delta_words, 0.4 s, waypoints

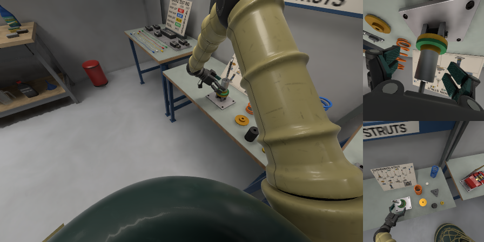R 258 523 735, 81 58 6, -7 -1 100, 105. Base. Camera 660, 0 77 64, 100 0 0

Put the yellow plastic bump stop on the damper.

R left 32 up 40 near 62 cw 13 B500500500
